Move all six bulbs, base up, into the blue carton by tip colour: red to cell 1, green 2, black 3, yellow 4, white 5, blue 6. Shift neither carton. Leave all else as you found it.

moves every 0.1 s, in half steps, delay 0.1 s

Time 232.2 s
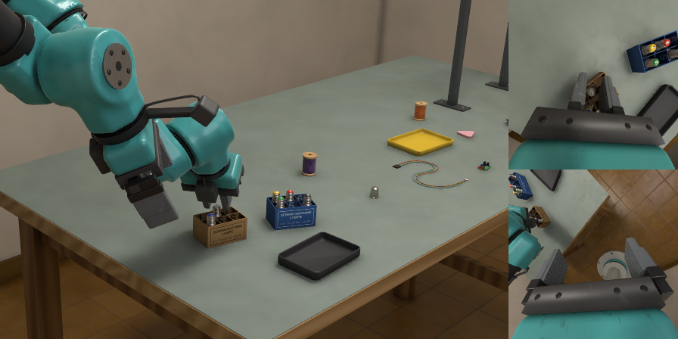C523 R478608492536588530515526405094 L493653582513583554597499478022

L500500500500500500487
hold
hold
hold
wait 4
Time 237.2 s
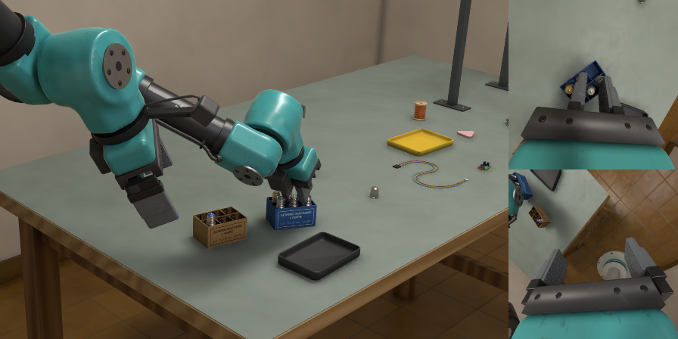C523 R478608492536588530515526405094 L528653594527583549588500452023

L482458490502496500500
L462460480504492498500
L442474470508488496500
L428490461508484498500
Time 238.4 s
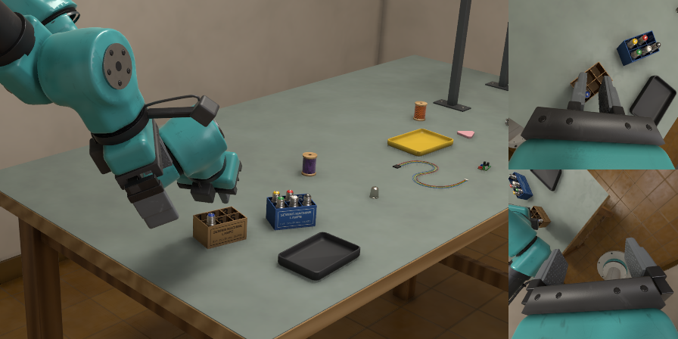C523 R478608492536588530516526405094 L491646574517572568597500477023

L496512498
L500506500
hold
L500502500
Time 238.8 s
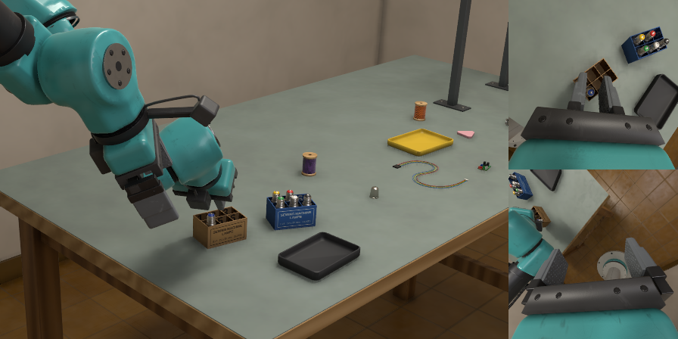C523 R478608492536588530516526405094 L490648574516572567597500477023

hold
hold
hold
L500508500
L502518498
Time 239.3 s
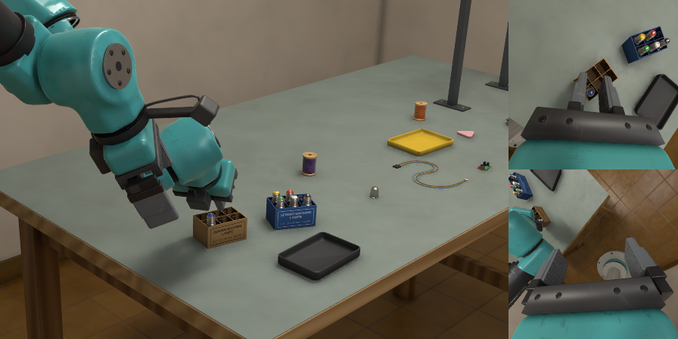C523 R478608492536588530516526405094 L490649574516572567597500477023

L502524498
L500520500
L500512502
L500504500
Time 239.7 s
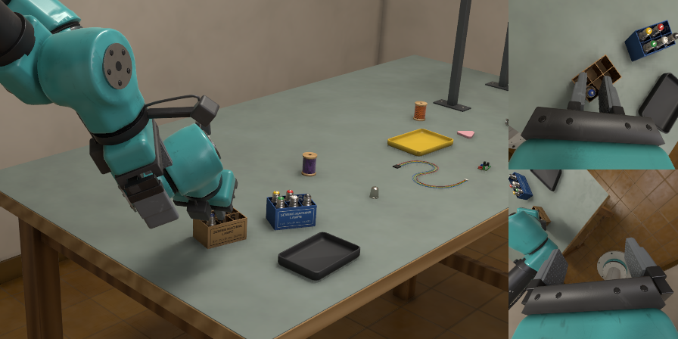C523 R478608492536588530515526405094 L490653574516572567597500477023

hold
hold
L500500500500500500487
hold
hold
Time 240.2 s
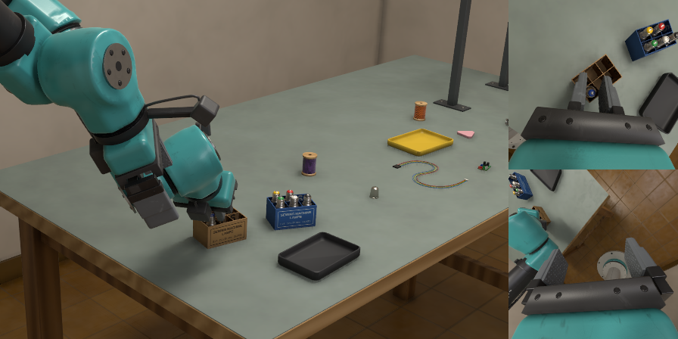C523 R478608492536588530515526405094 L490653574516572567597500477018

hold
L500498500500500500496
L500488500500500500496
L500472500
L500446500
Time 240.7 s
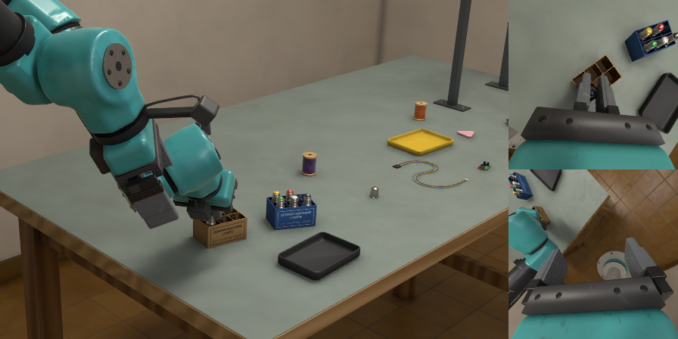C523 R478608492536588530515526405094 L490652574516572567597500477012

L502424502
L516424510500504500500
L536436522502508500500
L558462540502512500500
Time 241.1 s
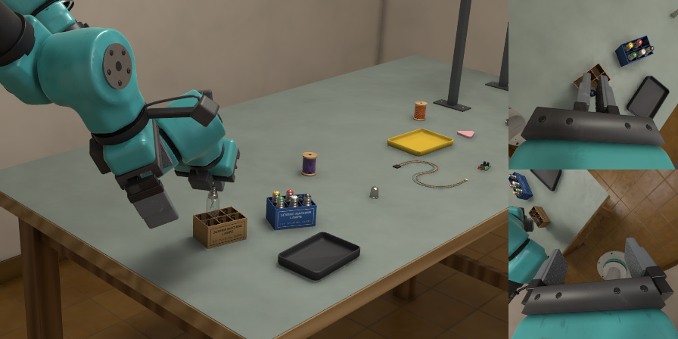C523 R478608492536588530515526405094 L491640574516572567597500477012

L576482553500514500500
L586496559500516500500
L588500559500518498500
L586502559500518498500
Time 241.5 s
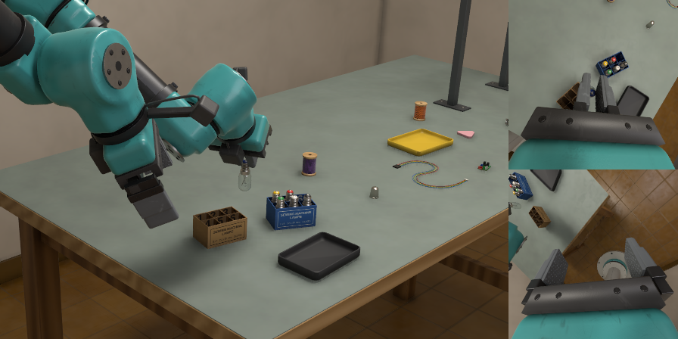C523 R478608492537588530515526405094 L507633585523572565594500467012

L584500559502518498500
L578506553502516500500
L568514545500512500500
L548520532500508498500
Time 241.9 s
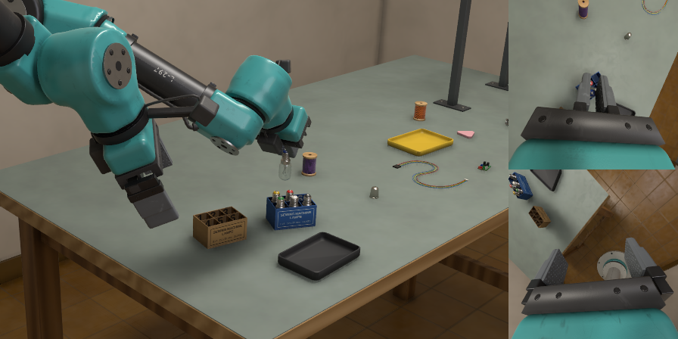C523 R478608492537588530516526405094 L525633597531573562589500455012

L526522518
L512518506
L504514502
hold
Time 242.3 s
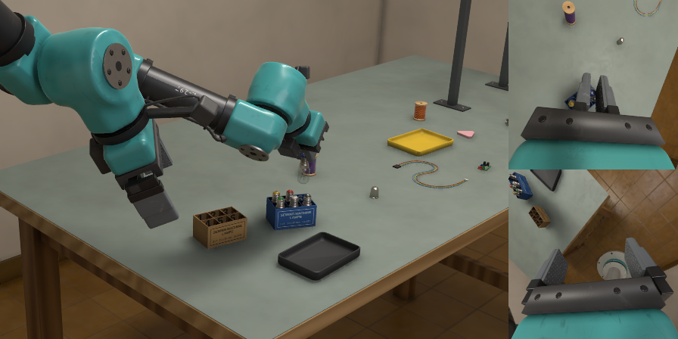C523 R478608492537588530515526405094 L532637602533572560588500452012

hold
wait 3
L500510500
L500520500
L500530500
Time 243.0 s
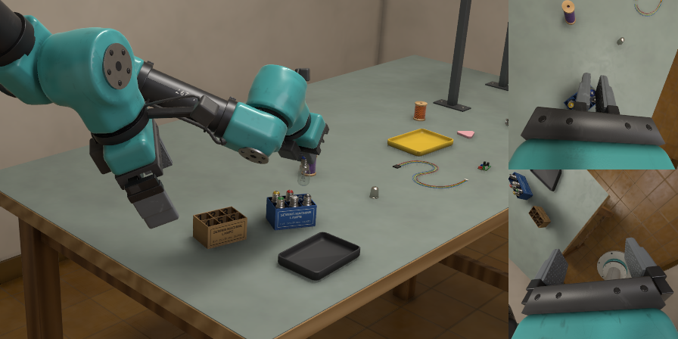C523 R478608492537588530515526405094 L532638602533572561588500452012

L502534498
L502536498
L500534500
L500536500
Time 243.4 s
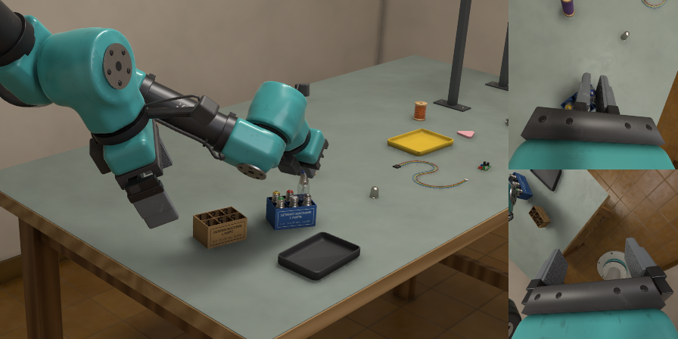C523 R478608492536588530515526405094 L532645602533572561588500452012

L500536500
L500528500
L500518500
hold
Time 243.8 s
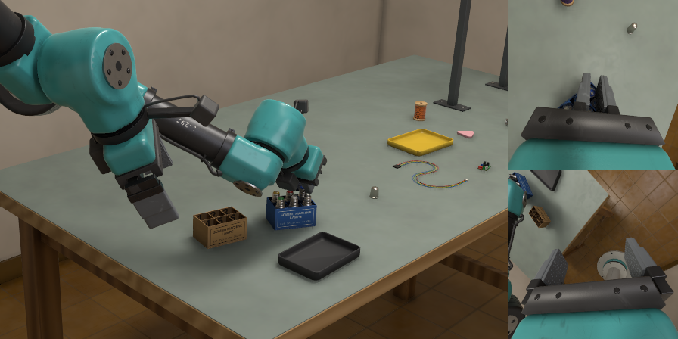C523 R478608492536588530516526405094 L532653602533572561588500452012

hold
L500502500500500500517
hold
hold
